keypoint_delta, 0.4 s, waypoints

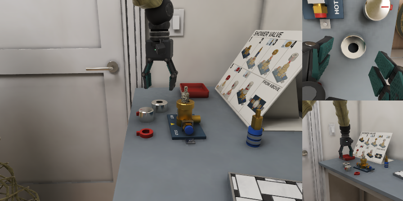R 27 181 687, 1 100 1, -96 1 29, 74. Base. Camera 278, 0 33 94, 100 1 0

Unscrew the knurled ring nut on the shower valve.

R524440452485500481512499521 B500500500
